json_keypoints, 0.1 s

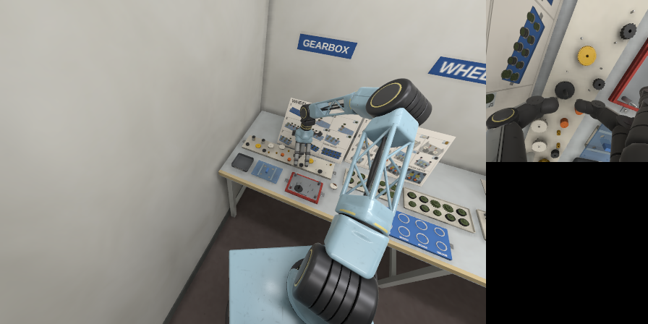R 792 -182 50, -7 2 -100, -99 15 8, 25, tips 0 -26 158, 30 125 157, 0 23 160, -30 124 157. Base. Camera 16 200 931, 63 -3 -78, -5 -100 0
{"arm": {"points": [801.2, -184.2, 170.1, 814.6, -185.6, 48.7, 769.8, -178.7, 52.2], "thumb": [0.0, -25.8, 157.7], "index": [30.3, 124.6, 156.7], "middle": [0.0, 22.9, 159.5], "ring": [-30.3, 124.4, 156.9]}, "base": [0.0, 0.0, 0.000]}

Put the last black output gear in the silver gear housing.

{"arm": {"points": [801.3, -184.2, 166.9, 814.9, -186.2, 45.5, 770.0, -179.2, 48.9], "thumb": [0.0, -24.7, 157.7], "index": [30.3, 124.7, 156.6], "middle": [0.0, 23.2, 159.6], "ring": [-30.3, 124.4, 157.0]}, "base": [0.3, 0.0, 0.000]}
